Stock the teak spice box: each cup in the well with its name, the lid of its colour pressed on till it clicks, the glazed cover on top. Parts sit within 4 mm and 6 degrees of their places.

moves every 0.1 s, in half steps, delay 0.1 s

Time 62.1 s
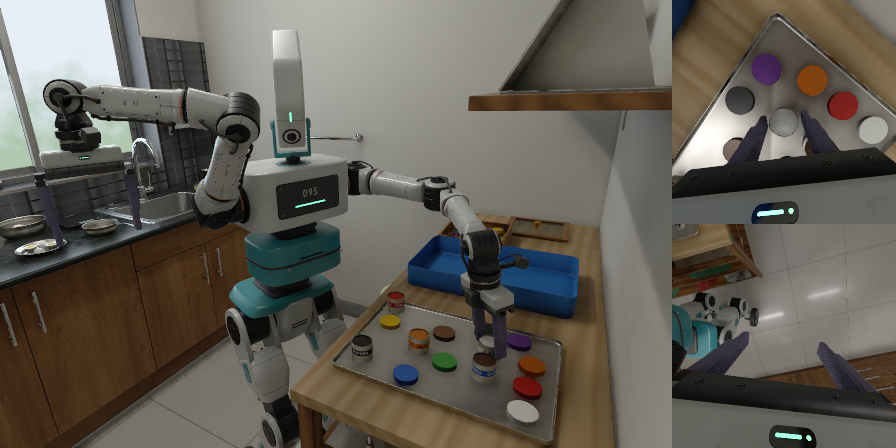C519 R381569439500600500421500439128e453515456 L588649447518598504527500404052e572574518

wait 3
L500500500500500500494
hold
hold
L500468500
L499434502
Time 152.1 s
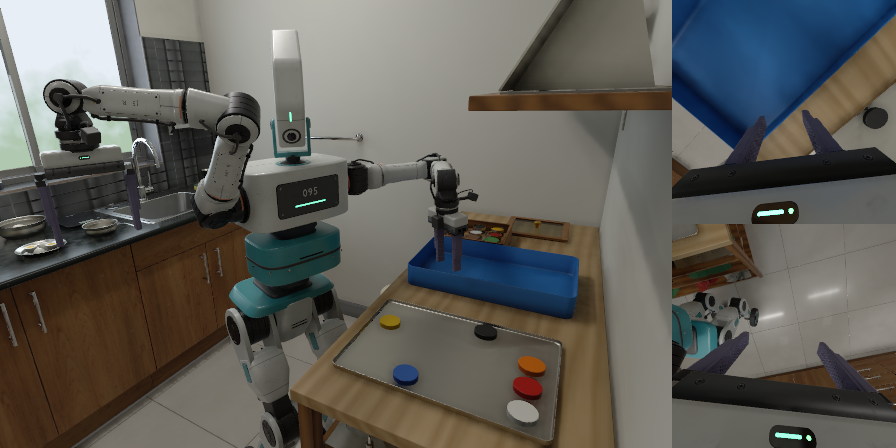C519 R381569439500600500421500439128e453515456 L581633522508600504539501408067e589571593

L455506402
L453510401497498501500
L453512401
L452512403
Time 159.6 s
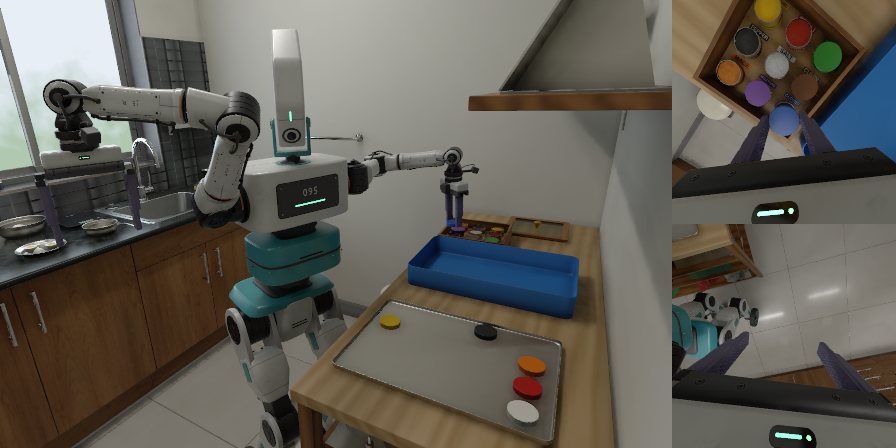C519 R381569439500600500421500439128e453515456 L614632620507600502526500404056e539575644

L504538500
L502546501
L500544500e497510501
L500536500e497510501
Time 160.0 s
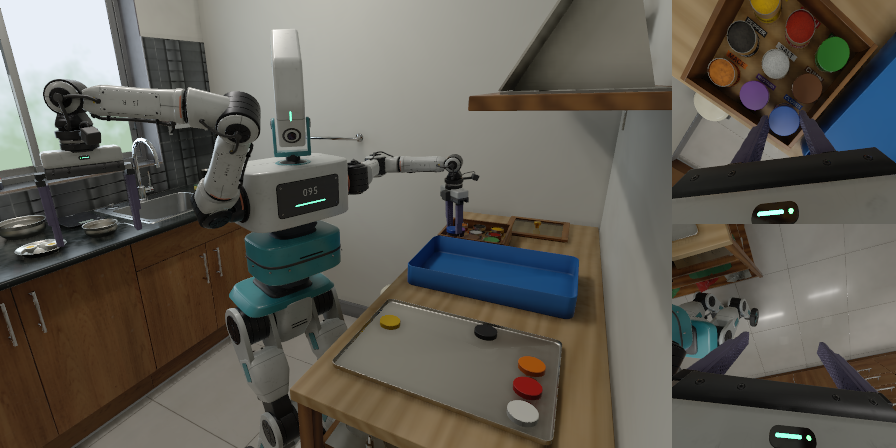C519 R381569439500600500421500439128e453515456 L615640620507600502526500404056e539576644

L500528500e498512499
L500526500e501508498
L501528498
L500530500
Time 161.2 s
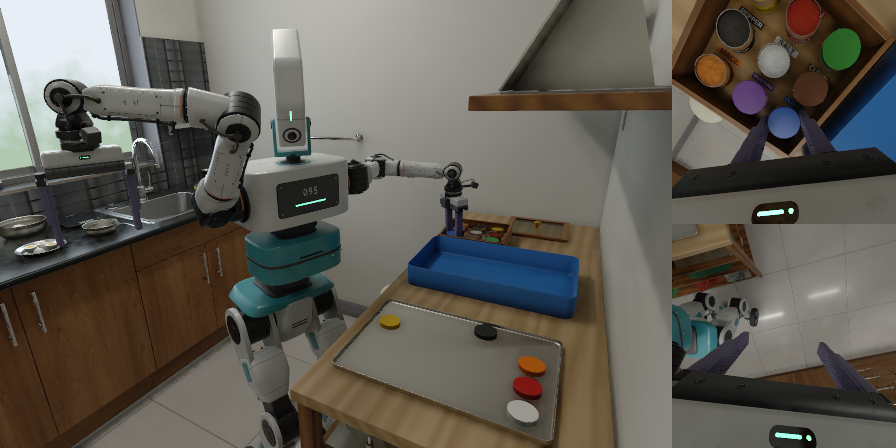C519 R381569439500600500421500439128e453515456 L615646620507600502526500403056e539578644

hold
hold
L500512500
L500522500500500500510
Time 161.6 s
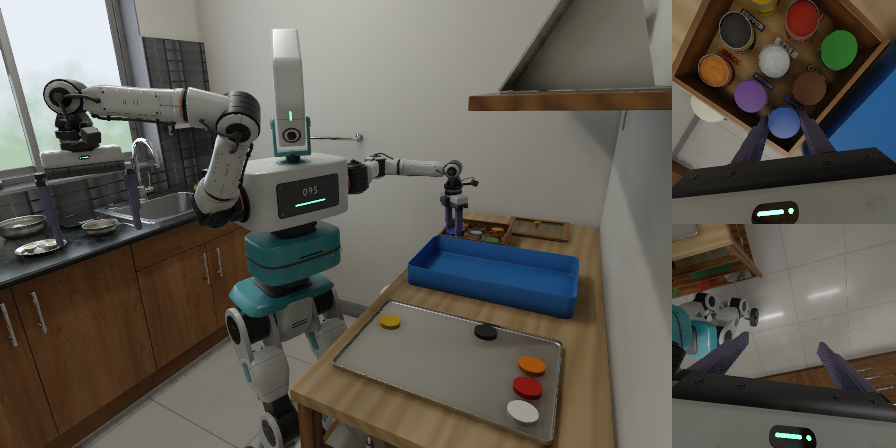C519 R381569439500600500421500439128e453515456 L615645620507600502526500403056e539577644

L500516500500500500506
hold
L500502500
hold
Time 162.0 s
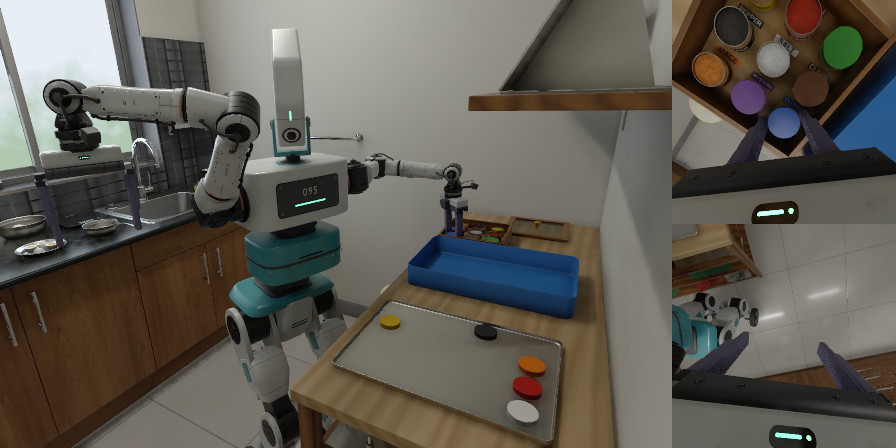C519 R381569439500600500421500439128e453515456 L615647620507600502526500403062e539577644

hold
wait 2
L500468500e500504500
L499436497
L493422479501504498500
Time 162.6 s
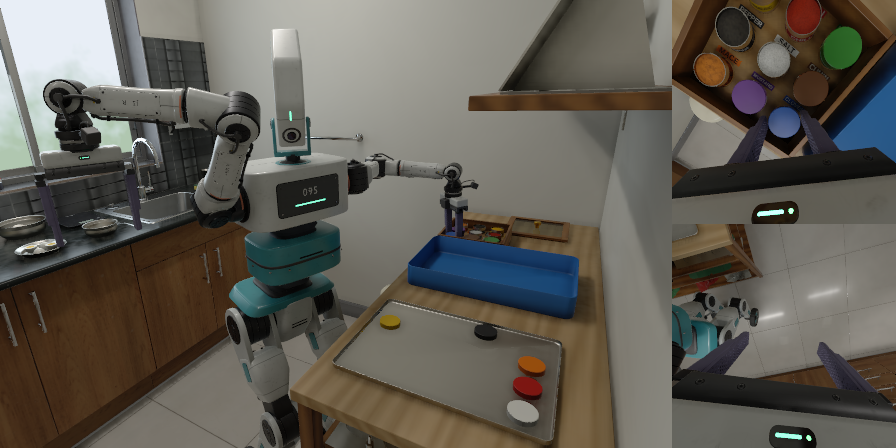C519 R381569439500600500421500439128e453515456 L615643620507600502526500403062e539577644

L488428456501506498505
L482456429499506497500e511498496
L481488408499506497500e519504494
L482502397500506496500e530502488
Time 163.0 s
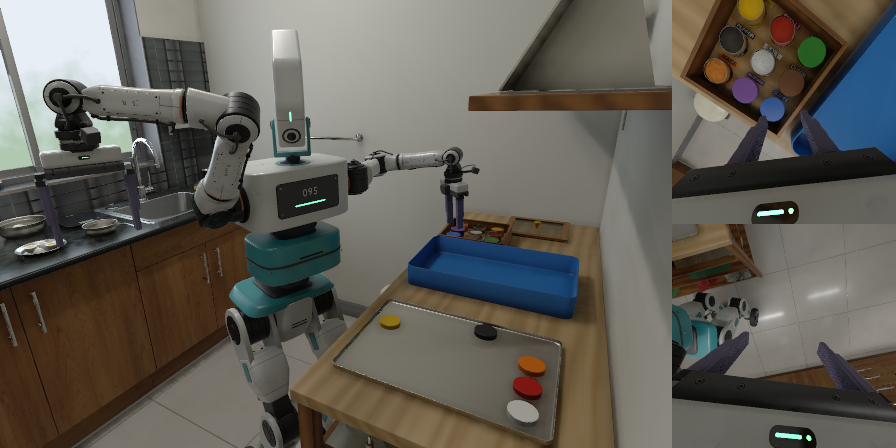C519 R381569439500600500421500439128e453515456 L612630607510600501522499403062e542575644

L482504395501506498500e541496485
L484502396499506497500e549496477
L482502395499506497500e554498473
L481504395499506497500e558496468
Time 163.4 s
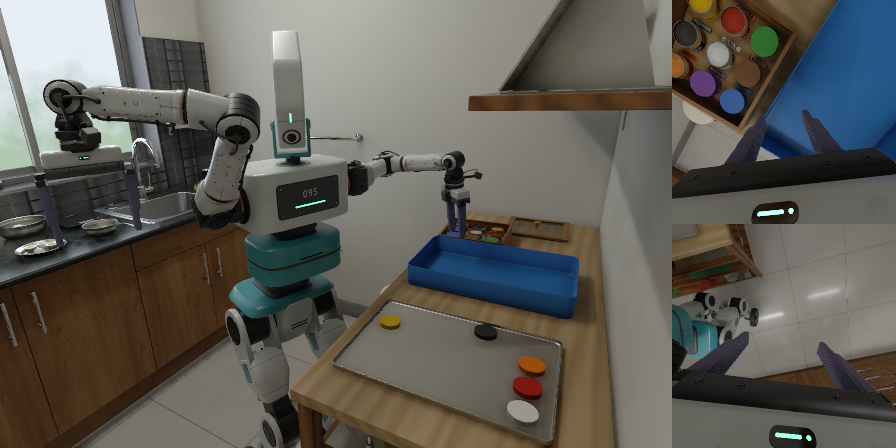C519 R381569439500600500421500439128e453515456 L608631587512599502518500402067e549575640

L480504396499506497500
L474504398499506497500
L470502398497508496500
L465502400497508496500
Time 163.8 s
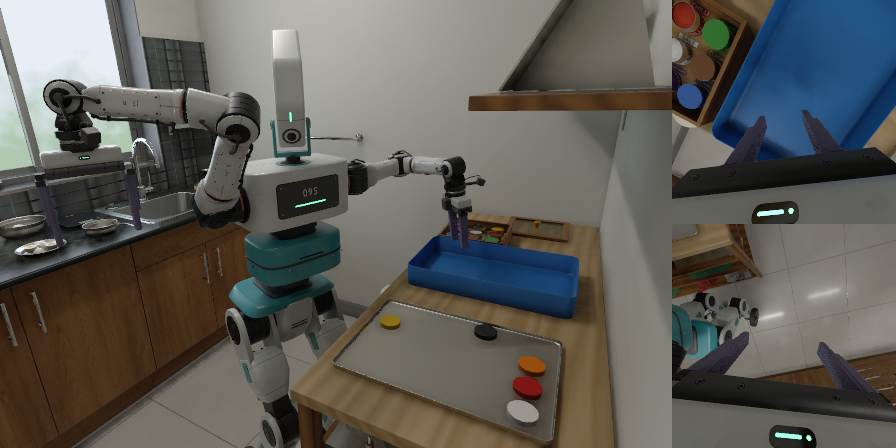C519 R381569439500600500421500439128e453515456 L602632561515599502513500401067e567573629

L461502403499506497500
L455502406499506497500
L449504410499506497500
L442504414499506497500
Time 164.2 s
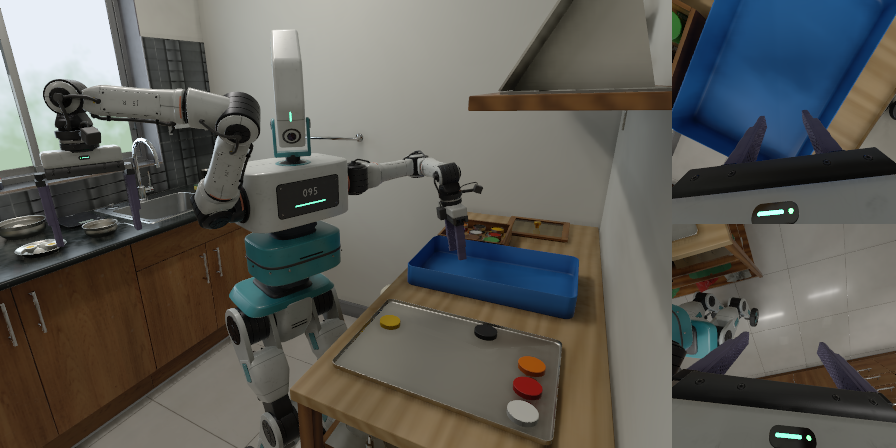C519 R381569439500600500421500439128e453515456 L595632543518598501509499400067e577572617

L437502415500506496500e546494407
L433504420500506496500e542492401
L428504424499506497500e534492399
L424508429499506497500e525494390
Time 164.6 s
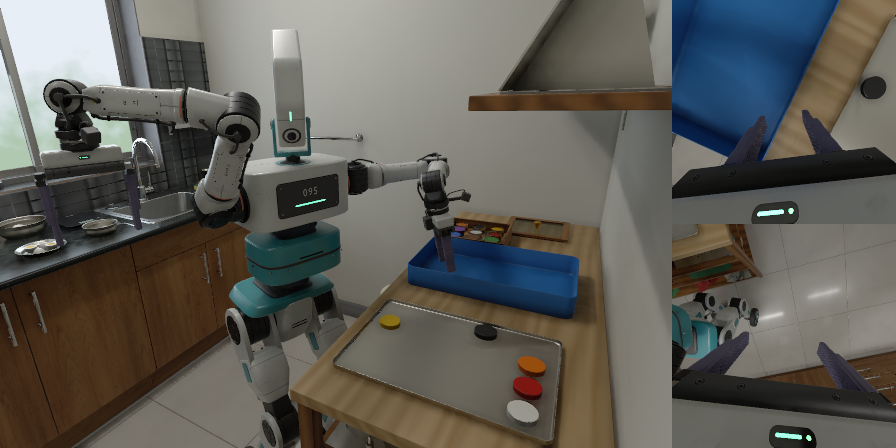C519 R381569439500600500421500439128e453515456 L581633524521598500504499400067e588571595

L422512432499506497500
L421516434501506498500
L420518436499506497500
L417520437499508497500
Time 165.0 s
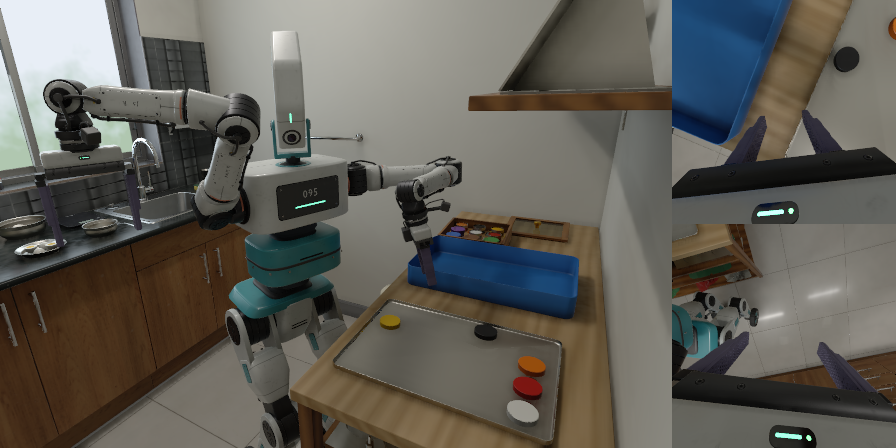C519 R381569439500600500421500439128e453516456 L564635508524597500500500400067e592570569

L417520437499508497500
L417520437499506497500
L422520437499506497500
L434518443500506500500
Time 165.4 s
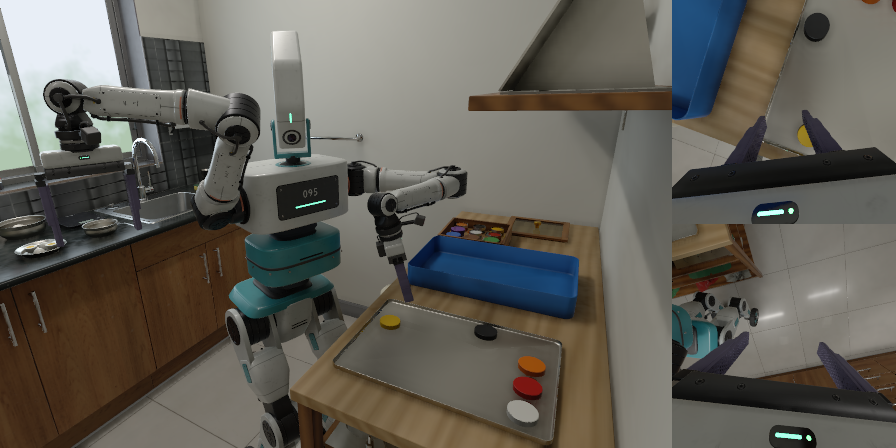C519 R381569439500600500421500439128e453516456 L545640494527596499495500400067e587572541

L450514453500506500500e463492435
L471506472e477486466
L491502491e495494491
hold
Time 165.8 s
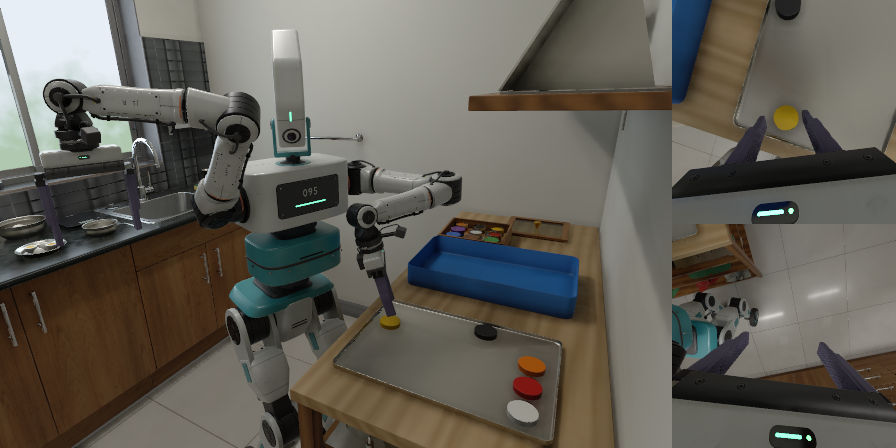C519 R381569439500600500421500439128e453515456 L534643484528596498491501400067e578572526

L502500501
L500504500
L501522498
L503542499
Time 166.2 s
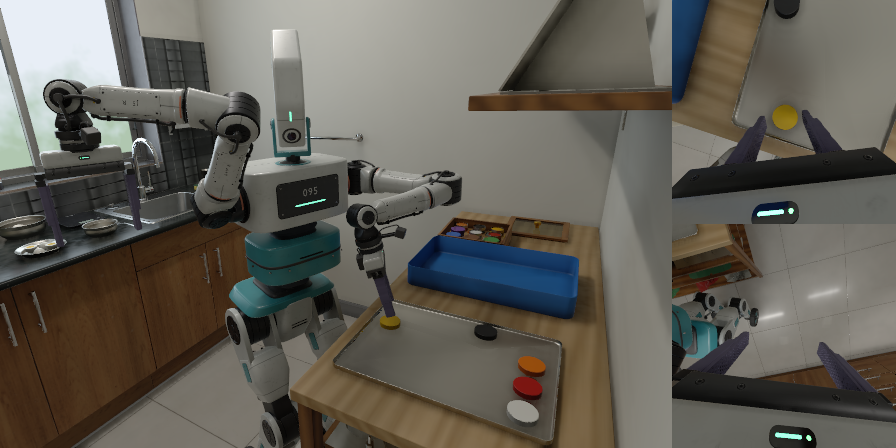C519 R381569439500600500421500439128e453515456 L534643484528596498491500400067e579572526

L503548499
L500544500498500499480
L500526500
L500510500
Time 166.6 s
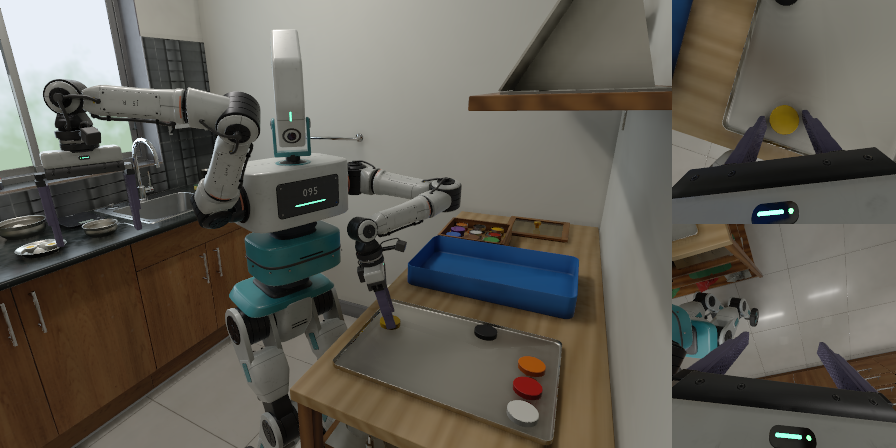C519 R381569439500600500421500439128e453515456 L535653484528596498491500400067e578577526

hold
hold
hold
hold
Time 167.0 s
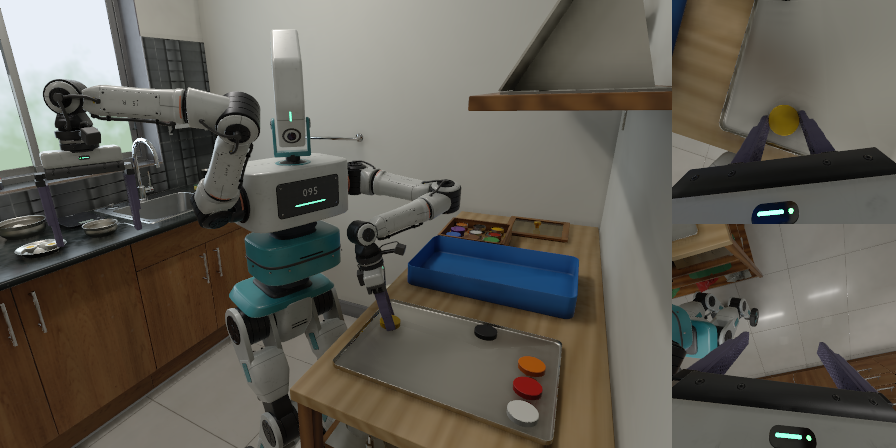C519 R381569439500600500421500439128e453515456 L535654484528596497491500400055e578578526

hold
L503468504500498500500
L509436509
L532436529502496501500
L559450552502492501500
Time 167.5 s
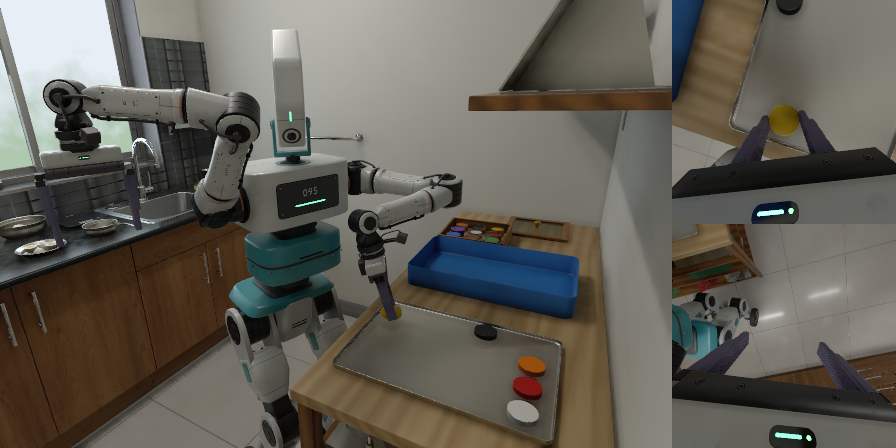C519 R381569439500600500421500439128e453515456 L538644487528596498493500400055e581572531

L576464562500492500500
L584476566501492498500
L584480566503490499500
L584480564503492499500
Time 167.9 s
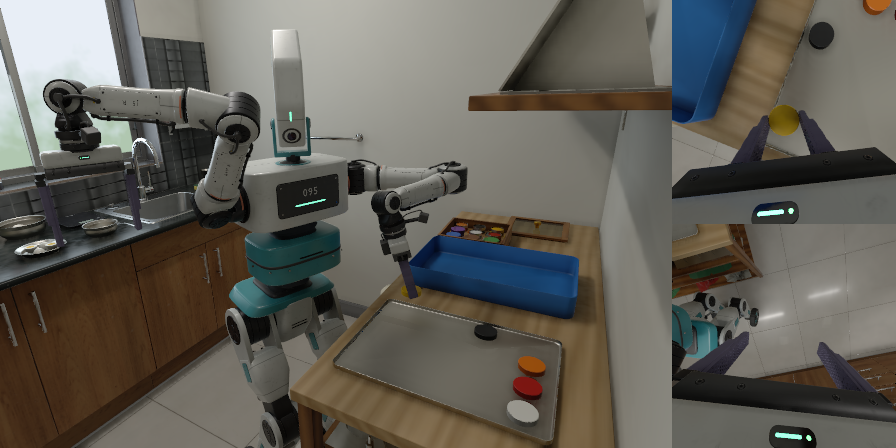C519 R381569439500600500421500439128e453515456 L556637501527596500500500400055e591569554

L585480562501492498500
L584480564500492500500
L585482567500492500500
L585486567501492498500
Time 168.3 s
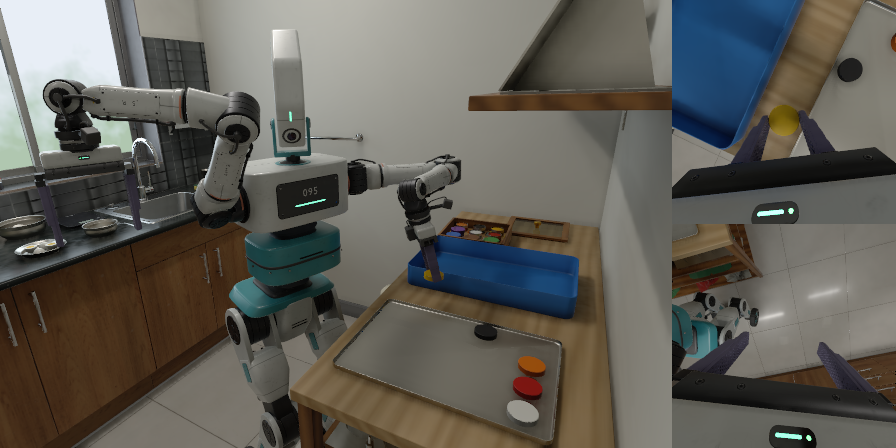C519 R381569439500600500421500439128e453515456 L574633516527596501505499400055e592569582

L585492567501492498500
L583494568501490498500
L581496571501490498500
L579498575501492498500
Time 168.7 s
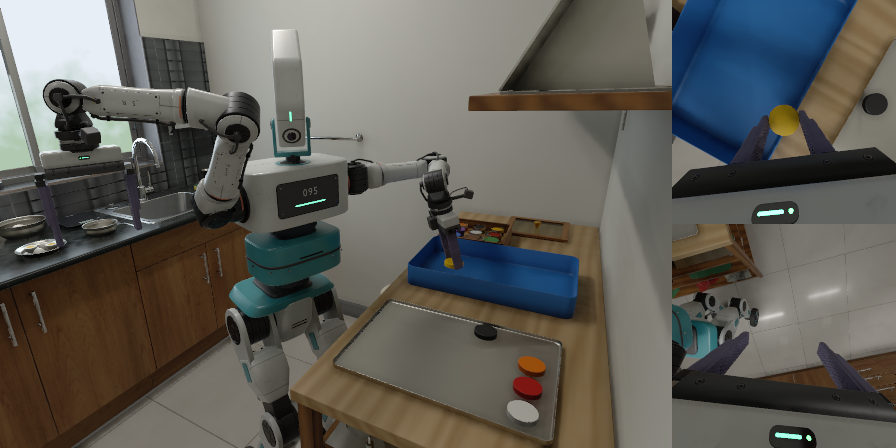C519 R381569439500600500421500439128e453515456 L591631529527596503511499401055e587570599

L578500577501492498500
L576500577501492498500
L573500578501492498500
L571500582501492498500e460510549
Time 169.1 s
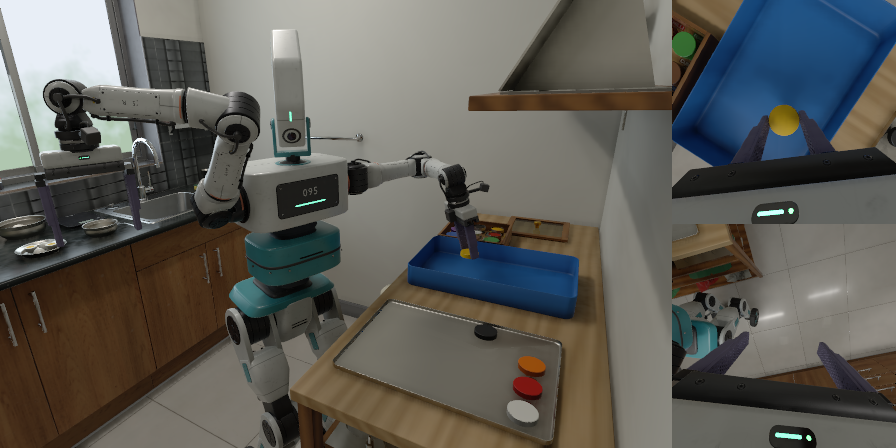C519 R381569439500600500421500439128e453515456 L608631546527596504517500401055e578572616

Re499504502 L568500583501492498500e463514544
L565498586500492500500e464508536
L562498586500492500500e467508531
L561500588501492498500
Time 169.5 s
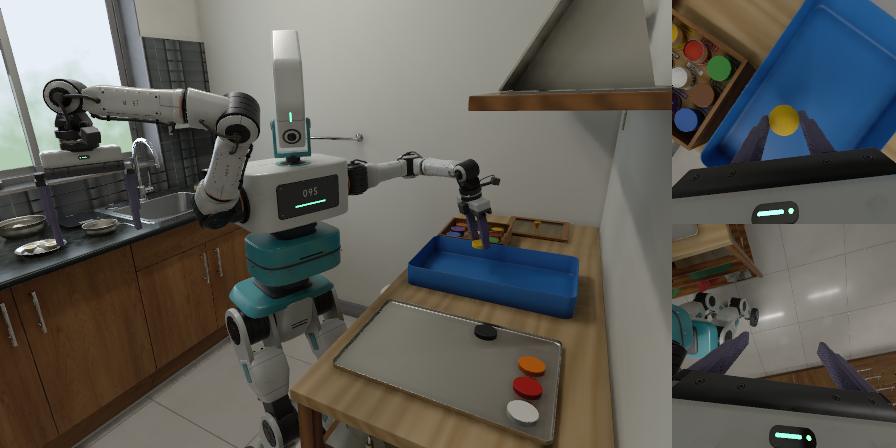C519 R381569439500600500421500439128e453515456 L623631565526596506523499403055e569574626

L560500590501492498500
L557498593501492498500
L554498594501492498500
L554498594503492499500e489502508
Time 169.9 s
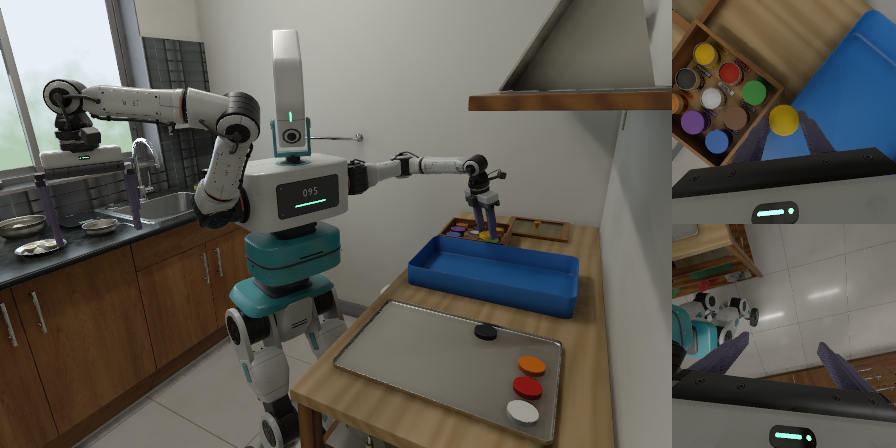C519 R381569439500600500421500439128e453515456 L636631586526596507529499404055e564575631

L554500594503490499500e496504503
L552500593501490498500e500504500
L552498593501492498500e507502495
L554498594501492498500
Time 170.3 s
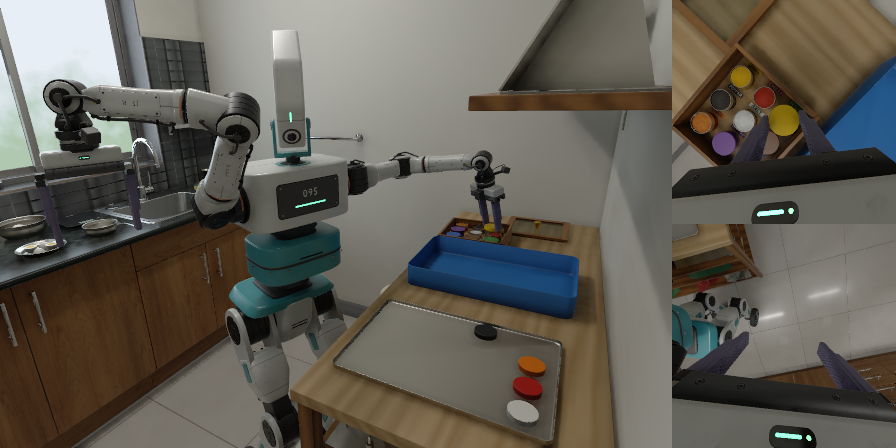C519 R381569439500600500421500439128e453515456 L647631607525596509535499406055e562575632

L554500594501492498500
L553500591503492499500
L549498578503494499500
L542498559501494498500
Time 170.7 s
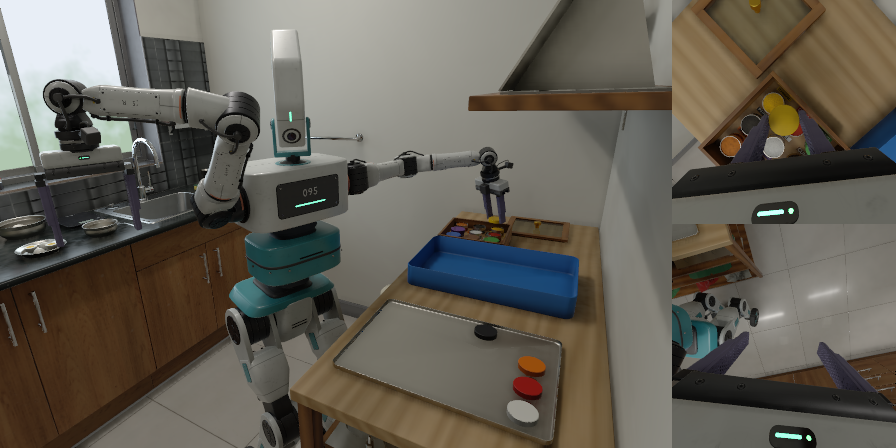C519 R381569439500600500421500439128e453515456 L659631627524596510541500409055e567574628

L526500533
hold
hold
hold
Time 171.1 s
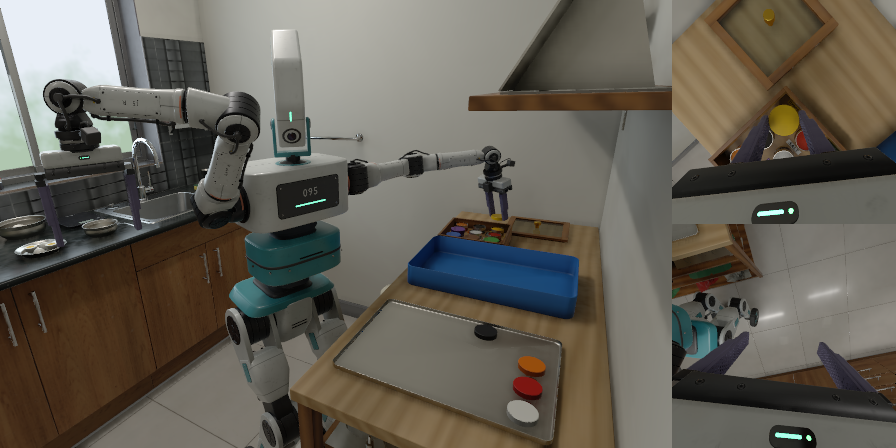C519 R381569439500600500421500439128e453515456 L663631633525596511543499410055e572573624

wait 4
L501500498
hold
hold
hold
L499518502
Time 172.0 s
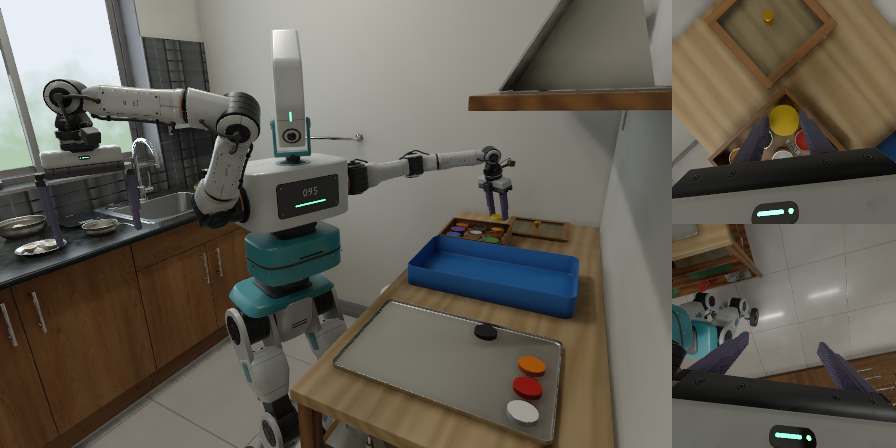C519 R381569439500600500421500439128e453515456 L663631633525596511543499409055e572573624

L499538502
L499546502
L500544500
L500536500
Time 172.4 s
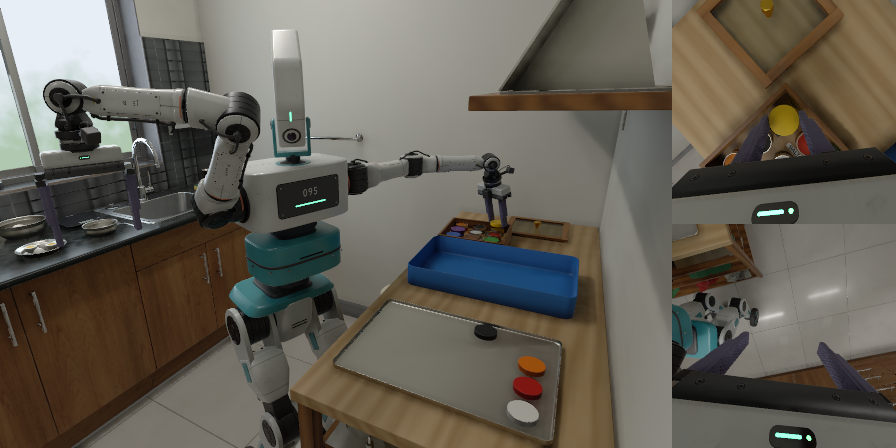C519 R381569439500600500421500439128e453515456 L663639633525596511543500410055e571573624

L500528500
L501526498
L503526499
L502528501
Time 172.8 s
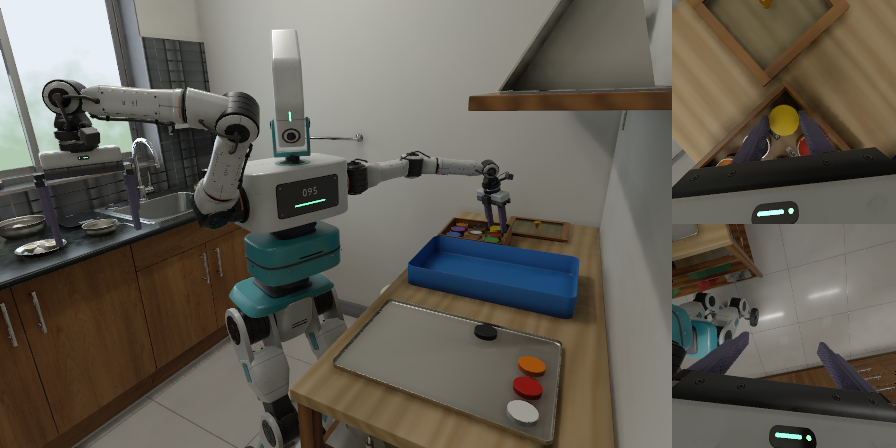C519 R380570438500600500421500439128e453515456 L663644633526596511543499410055e571573624

L502532501
hold
hold
L500506500
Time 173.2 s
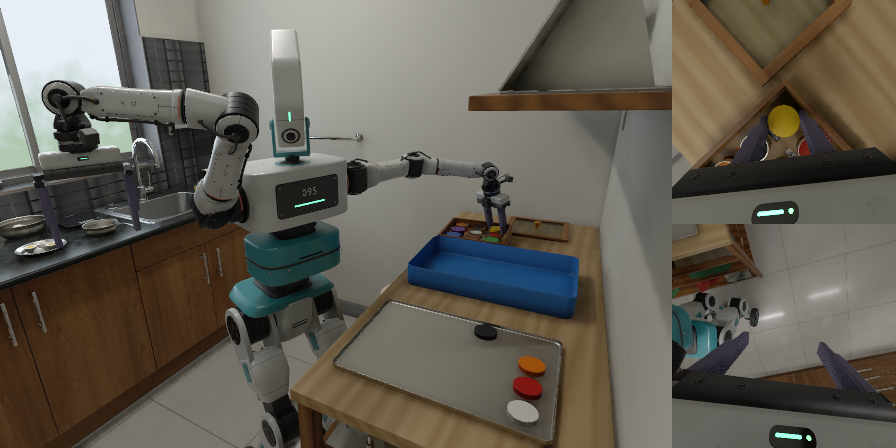C519 R380570438500600500421500439128e453515456 L663647633526596512543500410056e572573623

L500496500e495508502
L498486499500500500500
L498480499
L498484499
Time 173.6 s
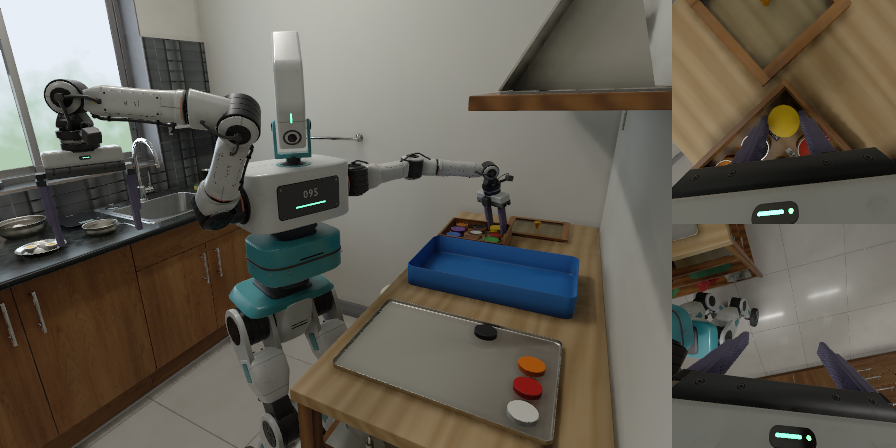C519 R381569439500600500421500439128e453516456 L663645633525596511543500409055e571574624

hold
hold
hold
L500510500
L500520500500500500510
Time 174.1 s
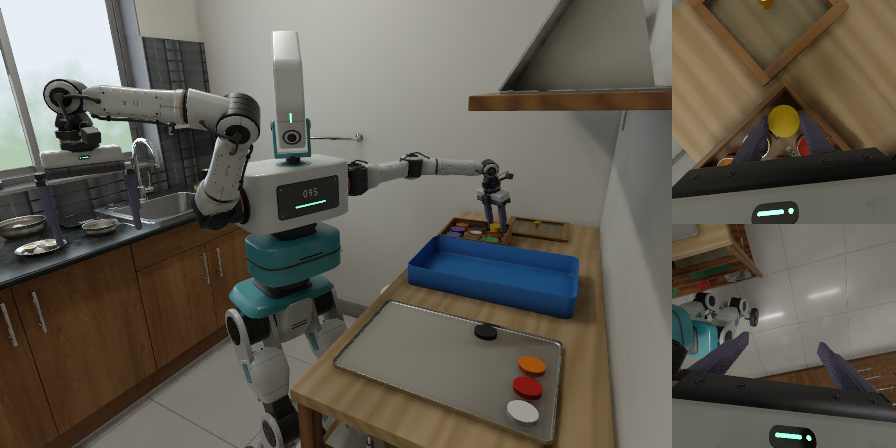C519 R381569439500600500421500439128e453515456 L663644633525596512543500410055e571574624

L500516500500500500506
hold
hold
hold
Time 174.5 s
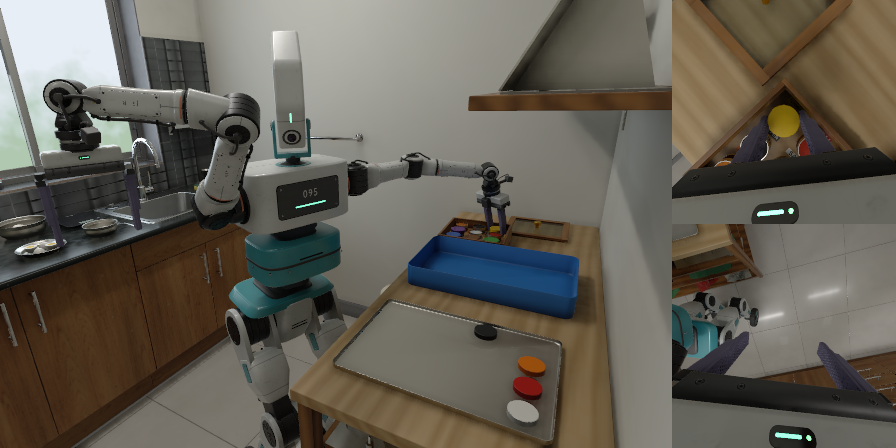C519 R381569439500600500421500439128e453515456 L663646633526596512543500410061e571574624

hold
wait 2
L500468500
L500436496
L491426478
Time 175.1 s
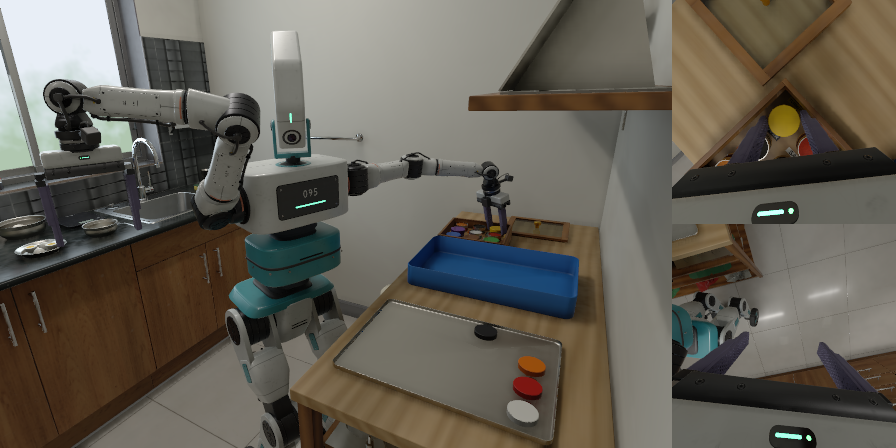C519 R381569439500600500421500439128e453515456 L663644633525596511543499410061e571574624

L480432454499498502506
L469460431
Re500498500 L461488412e484508514
L458502404e488510510
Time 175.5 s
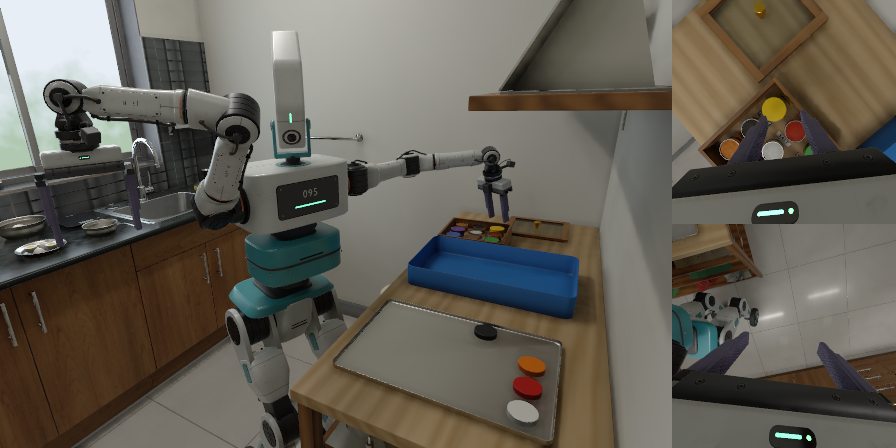C519 R381569439500600500421500439128e453515456 L659630624525596511543499410061e568573627

L458504399499498502500
L457506401
L457506401
L457504401498500504500
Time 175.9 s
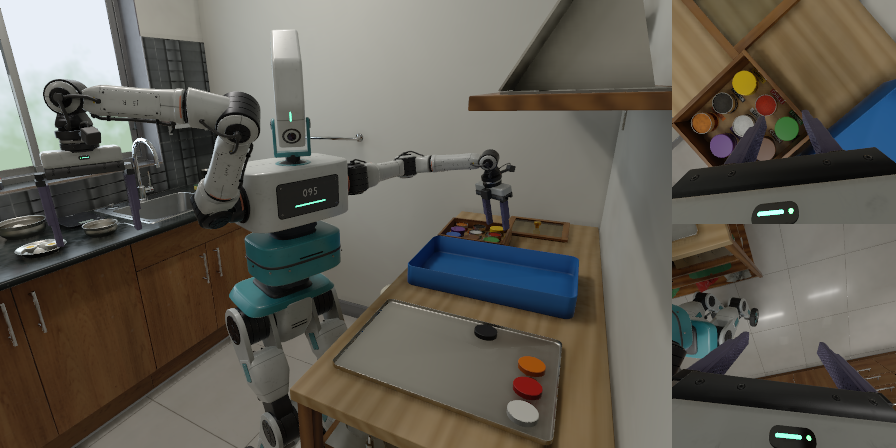C519 R381569439500600500421500439128e453515456 L649630599525596512544500410067e567574628

L457504401498498504500
L457504401
L459502402
L459502402497498501500
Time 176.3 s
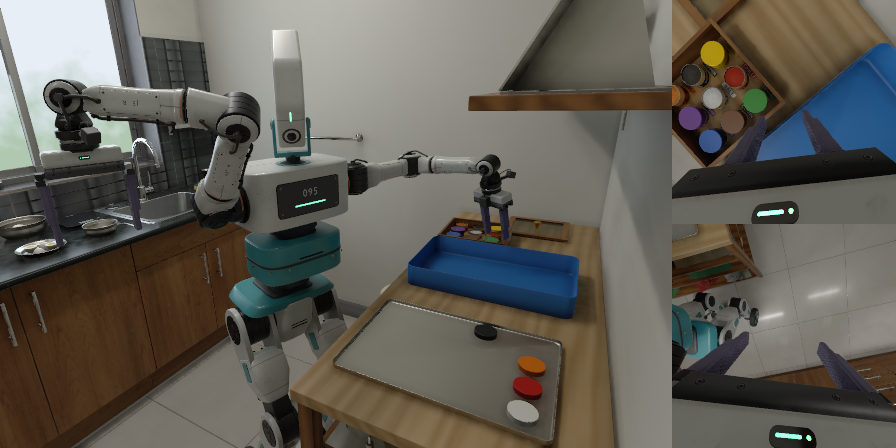C519 R381569439500600500421500439128e453515456 L640631578524596512545500411067e573573623

L458504404498498504500
L458502404
L459502402
L459502402497498501500
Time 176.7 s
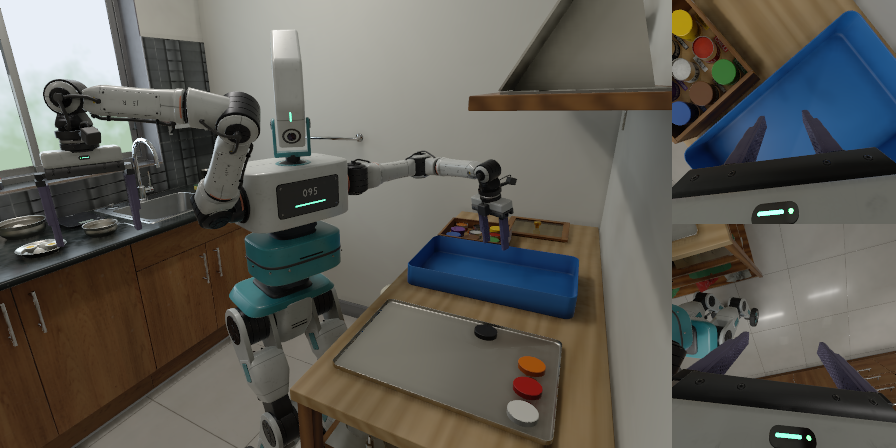C519 R381569439500600500421500439128e453515456 L631632556523597512546500411067e581572612

Re502500501 L459502402e534490436
L459502402
L461502403499500502500
L458504404
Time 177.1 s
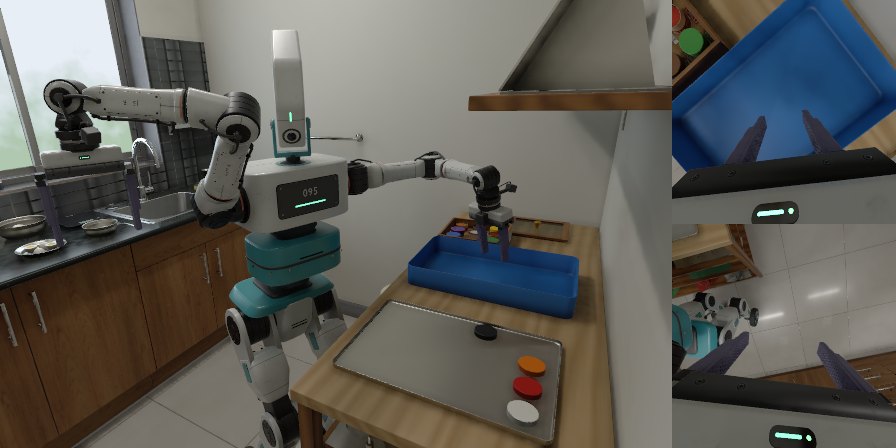C519 R381569439500600500421500439128e453515456 L621632534522597512547500412067e588570596

L458502404499498502500
L458502404
L459504402e511490414
L459506402497498501500
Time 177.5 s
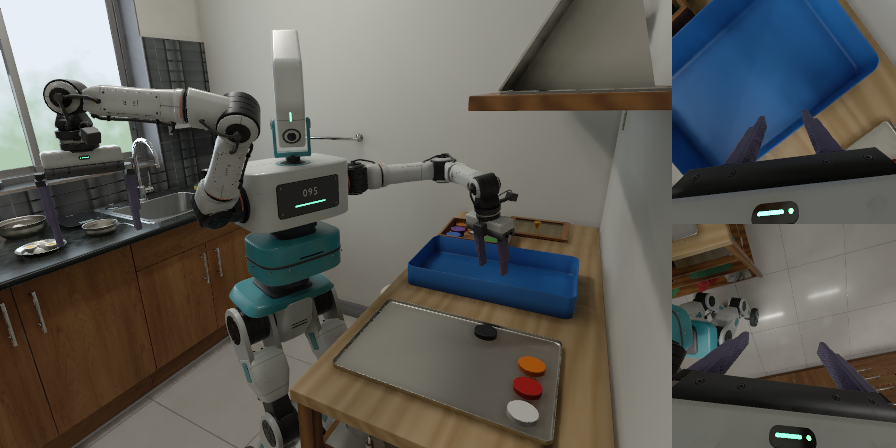C519 R381569439500600500421500439128e453515456 L613632515521597512548500412067e592569582

L461508403
L459518406
L459524406
L461528407497500501500
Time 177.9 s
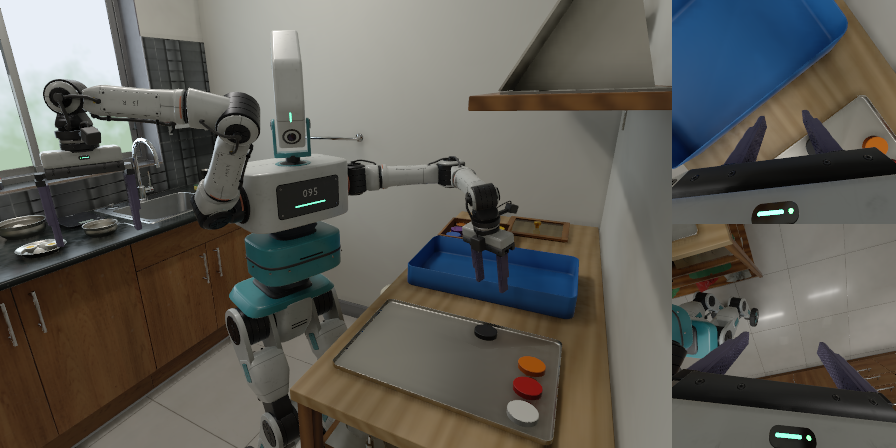C519 R381569439500600500421500439128e453515456 L604635494521597512549500413067e592569561

L462530410497498501500
L468528420
L474522436
L486512466
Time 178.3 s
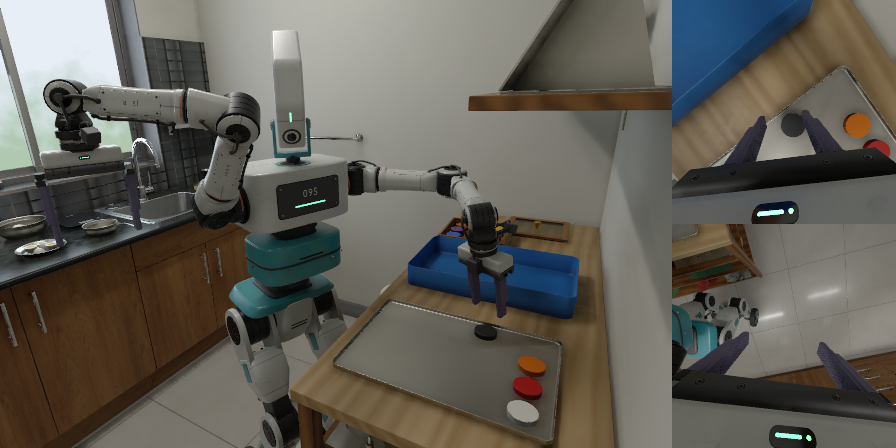C519 R381569439500600500421500439128e453515456 L596641474520597512550500414067e587572541

L495504491
hold
hold
hold
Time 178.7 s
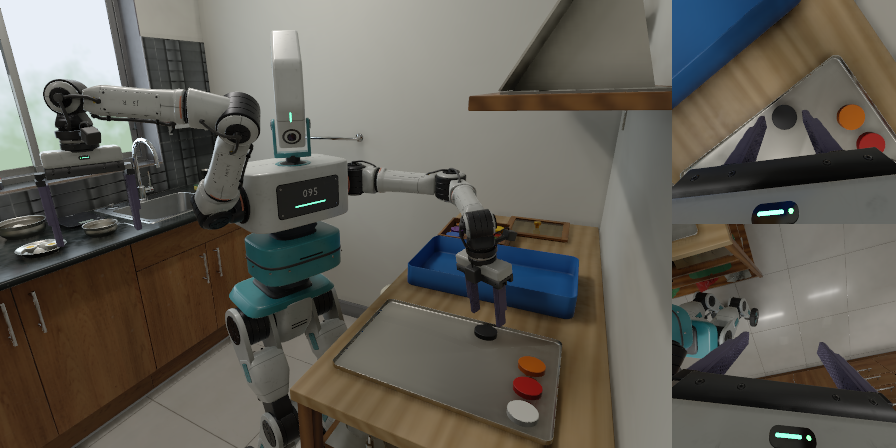C519 R381569439500600500421500439128e453515456 L594643470520597511550500413067e585573537

hold
hold
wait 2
L500522500
L498546499
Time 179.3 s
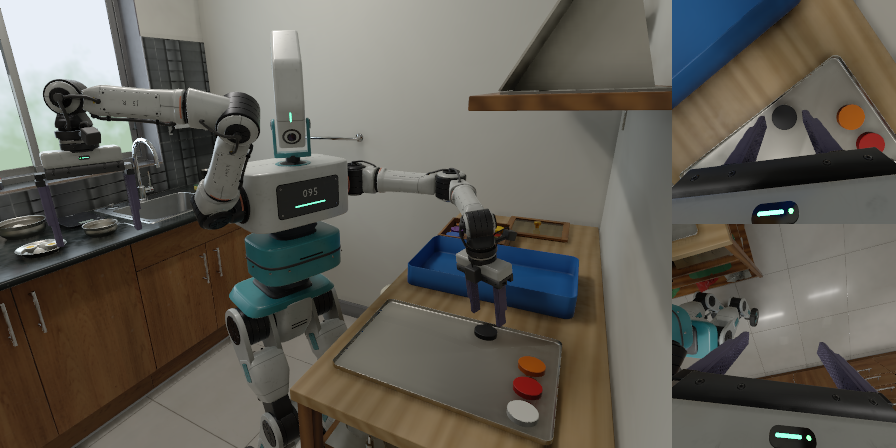C519 R381569439500600500421500439128e453515456 L594643469520597511550499413067e585573537

L498552499
L498544499500500500479
L500526500
L500510500
